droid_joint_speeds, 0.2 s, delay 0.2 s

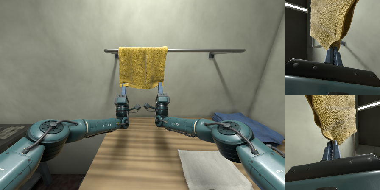R joints 90 6 -120 44 -46 -77 58, 738 -101 1173, 63 0 78, -78 -1 63, 4. L joints 91 8 -120 48 -46 -79 56, 730 107 1168, 63 0 78, 78 1 -63, 3. Torso joints 339. Base. Head 0 18. Camera 123 0 1311, 95 0 -31, 0 -100 0

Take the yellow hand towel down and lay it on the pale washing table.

[0.35, 0.60, 0.13, 1.47, 0.25, -0.16, -0.72, 0.98, 0.31, 0.50, 0.11, 1.22, 0.24, -0.07, -0.61, 0.98, 0.000, 0.000, 0.000, 0.00, 0.00, 0.00]
